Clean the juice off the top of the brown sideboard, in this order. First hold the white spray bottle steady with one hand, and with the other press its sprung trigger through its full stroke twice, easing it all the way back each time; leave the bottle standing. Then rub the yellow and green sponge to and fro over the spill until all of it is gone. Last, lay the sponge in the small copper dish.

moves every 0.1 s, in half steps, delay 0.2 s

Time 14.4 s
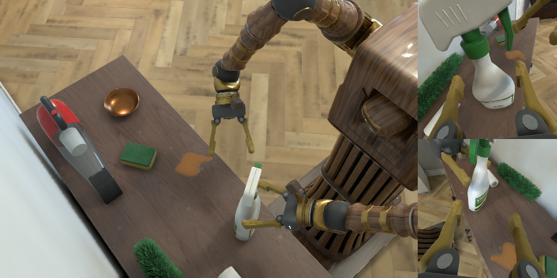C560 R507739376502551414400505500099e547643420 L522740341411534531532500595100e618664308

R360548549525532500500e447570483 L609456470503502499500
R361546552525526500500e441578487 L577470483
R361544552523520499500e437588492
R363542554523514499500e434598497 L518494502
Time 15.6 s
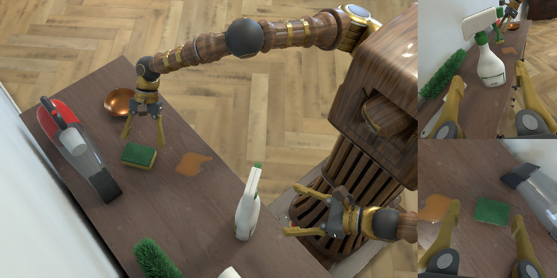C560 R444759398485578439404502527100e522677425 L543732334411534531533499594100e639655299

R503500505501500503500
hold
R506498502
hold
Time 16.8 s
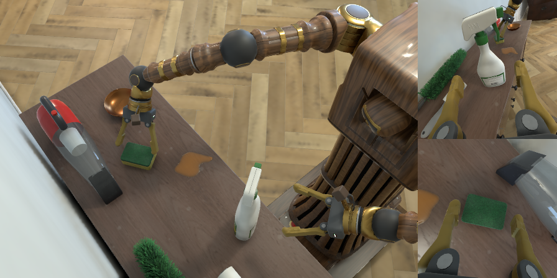C560 R439768396484579441404501527100e519688427 L543732334411534531533499594100e639655299

R506520494
hold
hold
hold
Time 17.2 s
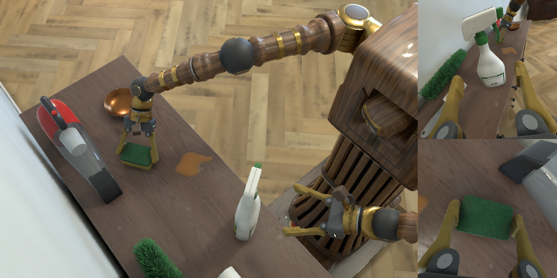C560 R439775393483579441404500527100e518695426 L543732334411534531533499594100e639655299

hold
R509496505500500500477
hold
R507494504
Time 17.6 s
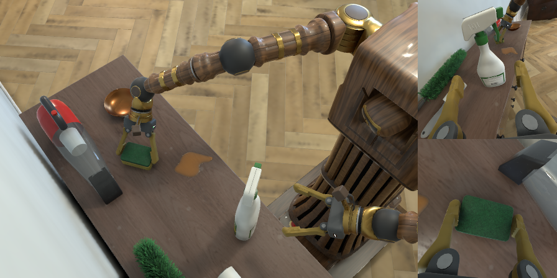C560 R439775393483579441404500528100e518695427 L543732334411534531533499594100e639655299

hold
hold
R510492503
R512468502e502518494
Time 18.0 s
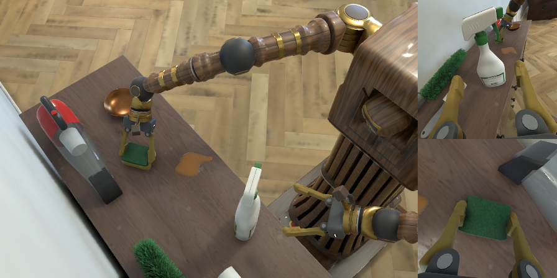C560 R438774393484579441404501527078e518695427 L543732334411534531533499594100e639655299

R520444496499502502500
R549440478
R583452458499502502500
R611474441499504502500e551432422
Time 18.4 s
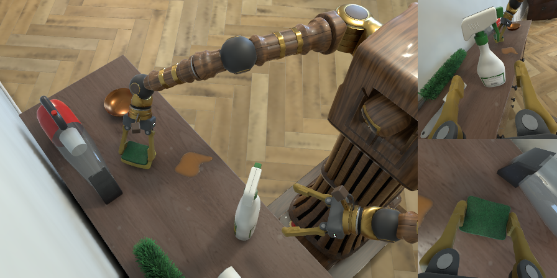C560 R439770393483579441404500528078e519692425 L542732334411534531533499594100e639655299

R628492436e561442417
R635502432
R635506434501502498500
R627506438501502498500
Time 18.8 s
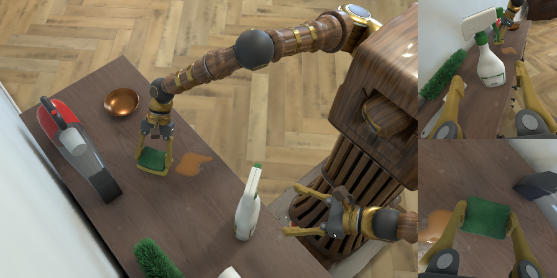C560 R455766383481578441405499530078e527676415 L543732334411534531533499594100e639655299

R612506446e551486445
R579504463500502500500
hold
hold
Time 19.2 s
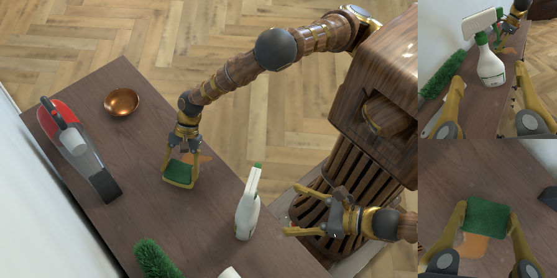C560 R472767374480579441405499531078e538667405 L543732334411534531533499594100e639655299

hold
R506498502
hold
R504502501
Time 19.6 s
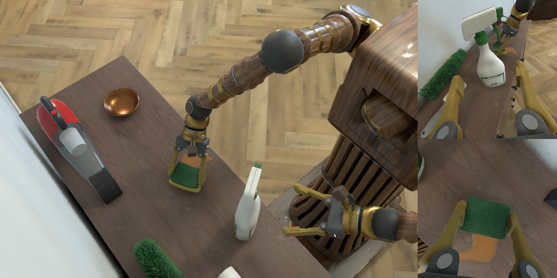C560 R477767372480579442405499532078e541666402 L543732334411534531533499594100e640655299

R499518497501498498500
R494538494
R495544496501498498500
R497540501
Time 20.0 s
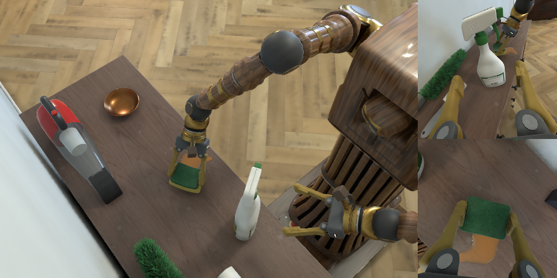C560 R477769371480579442405500531078e541666402 L543732334411534531533499594100e640655299

R494526519
R485514541
R468508572e459540529
R457504595e452542539
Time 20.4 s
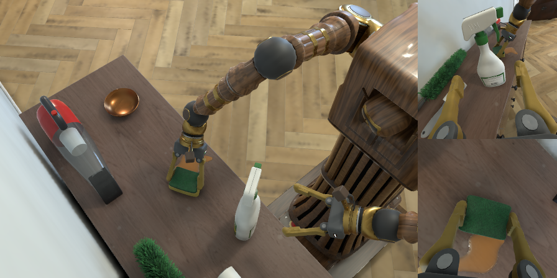C560 R476774371481579441405500530078e537671403 L543732334411534531533499594100e640655299

R456502597
R465502583
R492502546
R521502507
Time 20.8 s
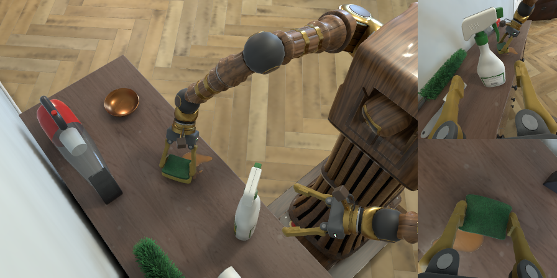C560 R469775384481579441405500531078e532673409 L543732334411534531533499594100e639655299

R554502469
R576502447e536502448
R582500440
R570500451
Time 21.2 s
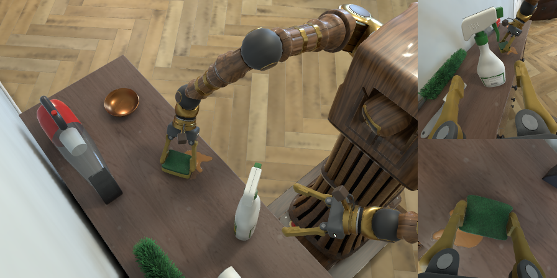C560 R472775385481579441405500531079e531672411 L543732334411534531533499594100e639655299

R541502484
R508502520
R481502559
R465502588e455534540
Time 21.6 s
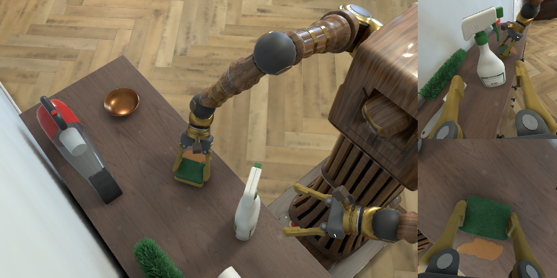C560 R480775378481579442405500531078e537669405 L543732334411534531533499594100e639655299

R461502595e455536542
R468502580
R492500544
R521500507
